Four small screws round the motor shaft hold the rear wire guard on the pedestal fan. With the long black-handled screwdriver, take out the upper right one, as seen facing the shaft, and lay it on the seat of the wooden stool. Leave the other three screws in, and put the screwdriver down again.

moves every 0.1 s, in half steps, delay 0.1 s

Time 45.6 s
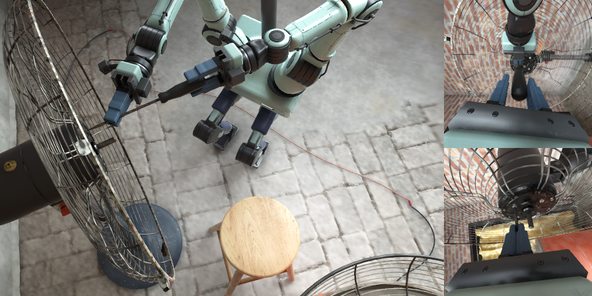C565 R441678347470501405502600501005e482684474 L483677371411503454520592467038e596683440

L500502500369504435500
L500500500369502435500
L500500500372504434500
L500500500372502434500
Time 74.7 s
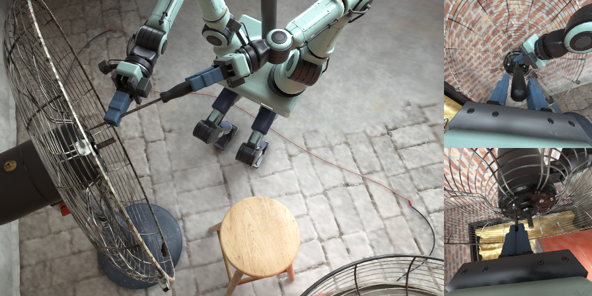C565 R441678347470501405502600501005e482684474 L483677371411503454479587544038e592682447

L500500500369504435500
L500500500369502435500
L500500500369502435500
L498502499370504433500
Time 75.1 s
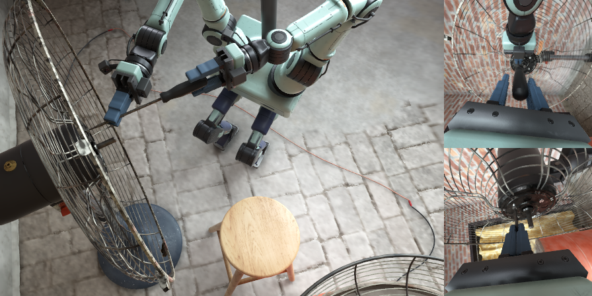C565 R441678347470501405502600501005e482684474 L484677371411502454519593467038e596683442

L498502499370504433500
L499500497370504433500
L500500500369504435500
L501500498369502435500
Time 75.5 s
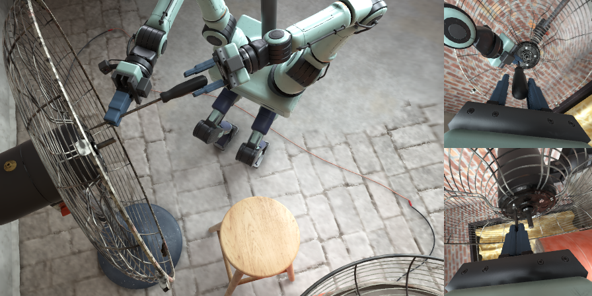C565 R441678347470501405502600501005e482684474 L483677371411502454545528415038e598684438

L499500502369504435500
L498500499369502435500
L498500499371504436500
L501500498371502436500
